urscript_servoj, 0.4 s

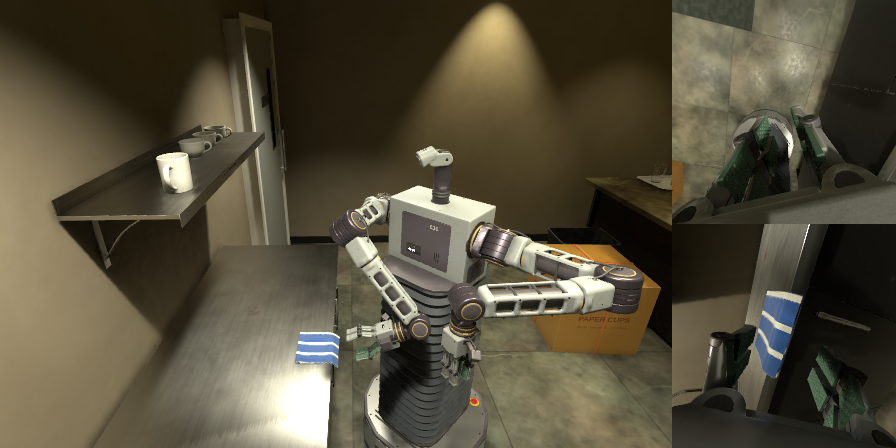R joints 104 -16 -131 98 -108 108 70, 476 -3 16, 65 -67 -36, -25 26 -93, 79. L joints 126 78 -121 121 -82 90 -65, 458 360 140, 0 -1 -100, 96 -27 0, 29. Torso joints 362. Camera 1216 727 944, -62 -67 -41, -73 68 -3
servoj([1.8086, -0.2836, -2.2868, 1.7178, -1.8915, 1.8900, 1.2136]) # right
rq_move(76) # right
servoj([2.1986, 1.3679, -2.1180, 2.1105, -1.4270, 1.5631, -1.1404]) # left
rq_move(188) # left
set_torso([0.362])

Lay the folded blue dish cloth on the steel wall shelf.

servoj([1.7362, -0.3348, -2.3478, 1.6345, -1.9434, 1.9532, 1.2152]) # right
rq_move(74) # right
servoj([2.1980, 1.3686, -2.1184, 2.1112, -1.4272, 1.5619, -1.1404]) # left
